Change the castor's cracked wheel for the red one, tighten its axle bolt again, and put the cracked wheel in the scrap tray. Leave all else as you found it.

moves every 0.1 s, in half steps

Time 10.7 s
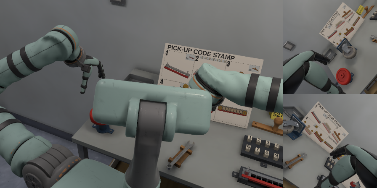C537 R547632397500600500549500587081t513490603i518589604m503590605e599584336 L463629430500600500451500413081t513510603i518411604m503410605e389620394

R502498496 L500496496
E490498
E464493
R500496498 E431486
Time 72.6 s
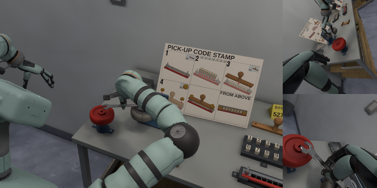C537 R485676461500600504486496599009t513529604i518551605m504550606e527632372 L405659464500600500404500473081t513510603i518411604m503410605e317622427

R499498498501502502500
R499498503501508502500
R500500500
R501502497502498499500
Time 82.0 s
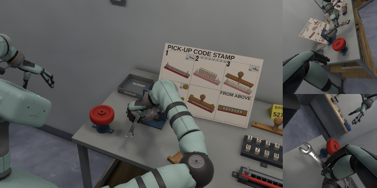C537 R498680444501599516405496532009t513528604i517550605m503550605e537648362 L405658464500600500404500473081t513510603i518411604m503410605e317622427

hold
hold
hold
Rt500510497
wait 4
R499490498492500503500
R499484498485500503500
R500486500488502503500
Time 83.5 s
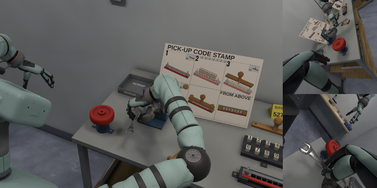C537 R498677444499600507406496533009t513528604i517550605m503550605e535646365 L405658464500600500404500473081t513510603i518411604m503410605e317622427

R498494497
R498494497
R499494496
R499494496
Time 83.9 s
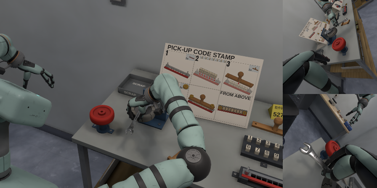C537 R498677444499600507406496533009t513528604i517550605m503550605e535646365 L405659464500600500404500473081t513510603i518411604m503410605e317622427

R499494498
R499494498
R500494500498500501500
R500492500
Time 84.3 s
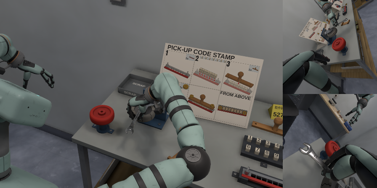C537 R498676444498600506406496533009t513528604i517550605m503550605e535646366 L405659464500600500404500473081t513510603i518411604m503410605e317622427

R500492500498500501500
hold
R499494498497500499500
R498494497
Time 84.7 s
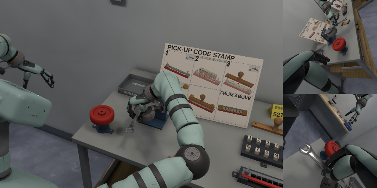C537 R498675444498600505406497533009t513528604i517550605m503550605e535646366 L405658464500600500404500473081t513510603i518411604m503410605e317622427

R498494497498500501500
hold
hold
hold
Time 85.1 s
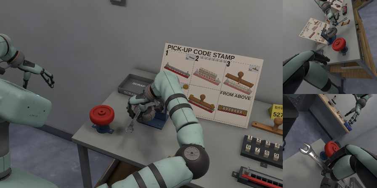C537 R498675444498600504406496533009t513528604i517550605m503550605e535645367 L405659464500600500404500473081t513510603i518411604m503410605e317622427

R498488497
R498478497
R502470496500506500500
R507466496500516500500
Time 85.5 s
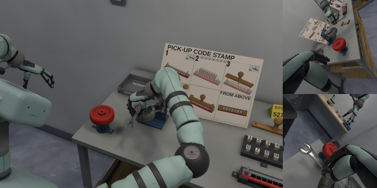C537 R499671444498600504407496537009t513528604i517550605m503550605e534644366 L405659464500600500404500473081t513510603i518411604m503410605e317622427

R514474493500534500500
R519486489498550501500e508480458
R522492485498556501500
R523494487500556500500
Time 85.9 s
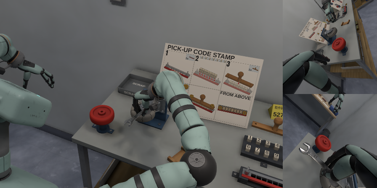C537 R503668442499600504427497568009t513528604i517550605m503550605e536640357 L405658464500600500404500473081t513510603i518411604m503410605e317622427

R522494490500556500500
R522492490498556501500
R521494488498556501500
R521494488500556500500
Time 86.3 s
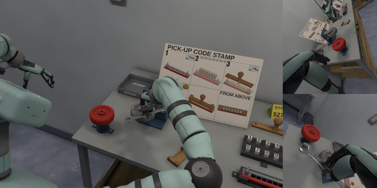C537 R508668440500600503463497593009t513528604i517550605m503550605e537637349 L405659464500600500404500473081t513510603i518411604m503410605e317622427

R521492488500558500500
R521492488500558500500
R521494488498556501500
R521494488498556501500
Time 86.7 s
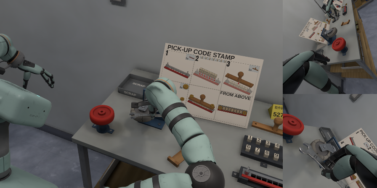C537 R514667438500600502505498600009t513528604i517550605m503550605e537635344 L405658464500600500404500473081t513510603i518411604m503410605e317622427

R521496488500558500500
R519498489500558500500
R518498490498556501500e492482513
R519498489498556501500
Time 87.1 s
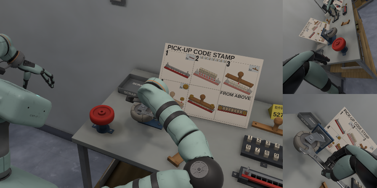C537 R518667436500600502547499588009t513528604i517550605m503550605e536632345 L405658464500600500404500473081t513510603i518411604m503410605e317622427

R519498489498558501500
R518502490497558499500
R516504492497556499500
R516506492498556501500
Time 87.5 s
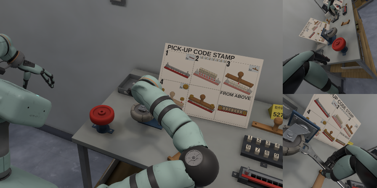C537 R523669434500600501580500560009t513528604i517550605m503550605e533628349 L405659464500600500404500473081t513510603i518411604m503410605e317622427

R524512489500558500500
R532520483501558497500
R535530481499556496500
R535542481499556496500
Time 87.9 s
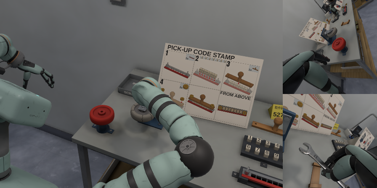C537 R530675431502600501598498520009t513528604i517550605m503550605e531626354 L405658464500600500404500473081t513510603i518411604m503410605e317622427

R533552485501558494500
R532556486501558494500
R529558485501556494500
R528560484502556496500e481498547
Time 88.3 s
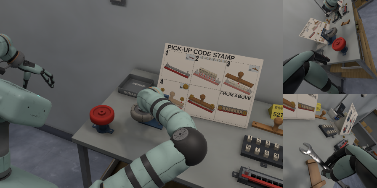C537 R537688428505600500597495477009t513528604i517550605m503550605e529626362 L405659464500600500404500473081t513510603i518411604m503410605e317622427

R526560485502554496500e461476556
R524554486501548494500e441462566
R516542492502530496500e455478552
R505532497e481500530
